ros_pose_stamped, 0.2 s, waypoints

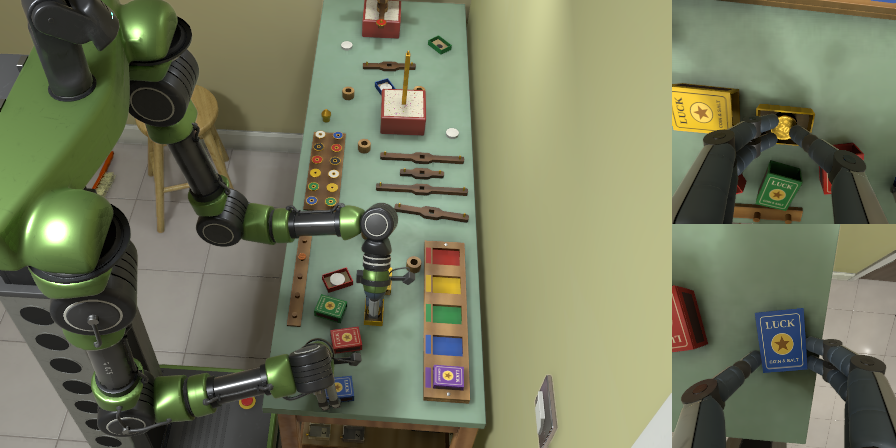R 408 -76 786, 17 3 -99, 17 -98 0, 46, tips 0 -32 146, 12 31 147, -12 31 147. L 494 131 790, 0 1 -100, -1 -100 -1, 12, tips 0 15 146, 12 -14 147, -12 -14 147. Base. Camera 478 -828 2259, -5 63 -77, 100 7 0
right_pose: {position: {x: 0.4082, y: -0.0761, z: 0.7857}, orientation: {x: -0.992, y: -0.087, z: -0.086, w: 0.008}}
right_gripper: {position: 0.0456}
right_thumb: {thumb_x: 0.0000, thumb_y: -0.0318, thumb_z: 0.1459}
right_index: {index_x: 0.0115, index_y: 0.0308, index_z: 0.1469}
right_middle: {middle_x: -0.0115, middle_y: 0.0309, middle_z: 0.1465}
left_pose: {position: {x: 0.4942, y: 0.1313, z: 0.7904}, orientation: {x: -1.000, y: 0.006, z: 0.000, w: 0.003}}
left_gripper: {position: 0.0118}
left_thumb: {thumb_x: 0.0000, thumb_y: 0.0146, thumb_z: 0.1461}
left_index: {index_x: 0.0115, index_y: -0.0144, index_z: 0.1470}
left_middle: {middle_x: -0.0115, middle_y: -0.0143, middle_z: 0.1472}
base: {forward: 0.0000, left: 0.0000, turn_left: 0.000}

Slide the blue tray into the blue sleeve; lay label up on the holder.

right_pose: {position: {x: 0.4081, y: -0.0762, z: 0.7875}, orientation: {x: -0.992, y: -0.087, z: -0.086, w: 0.008}}
right_gripper: {position: 0.0306}
right_thumb: {thumb_x: 0.0000, thumb_y: -0.0270, thumb_z: 0.1444}
right_index: {index_x: 0.0115, index_y: 0.0273, index_z: 0.1467}
right_middle: {middle_x: -0.0115, middle_y: 0.0285, middle_z: 0.1464}
left_pose: {position: {x: 0.4943, y: 0.1313, z: 0.7905}, orientation: {x: -1.000, y: 0.006, z: 0.000, w: 0.003}}
left_gripper: {position: 0.0000}
left_thumb: {thumb_x: 0.0000, thumb_y: 0.0040, thumb_z: 0.1417}
left_index: {index_x: 0.0115, index_y: -0.0059, index_z: 0.1440}
left_middle: {middle_x: -0.0115, middle_y: -0.0057, middle_z: 0.1437}
base: {forward: 0.0000, left: -0.0001, turn_left: 0.000}
